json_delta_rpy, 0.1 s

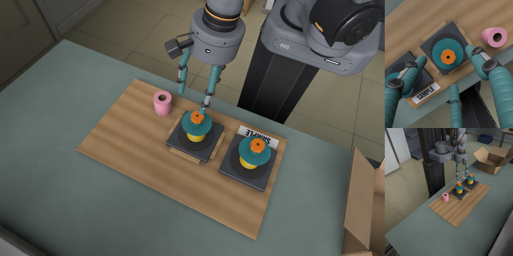R 418 -167 223, 10 -10 -99, 11 -99 11, 75. Camera 774 -25 687, -48 -21 -85, -44 90 3

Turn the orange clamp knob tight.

{"arm": {"position": {"x": 0.0, "y": -0.1, "z": 0.0}}}
